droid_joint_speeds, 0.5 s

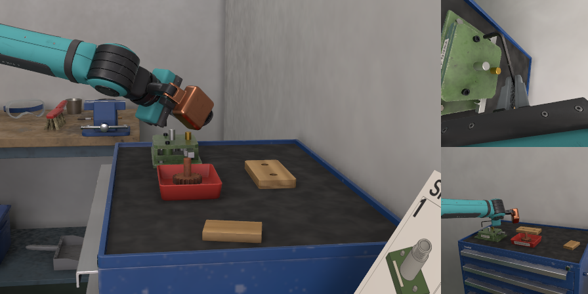R joints 22 -4 105 61 53 8, 739 -109 1061, 74 45 -50, 42 27 87, 4. Camera 493 -1310 1277, 25 94 -23, 97 -25 1

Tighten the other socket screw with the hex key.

[0.00, 0.03, -0.01, -0.01, 0.04, -0.03, 1.00]
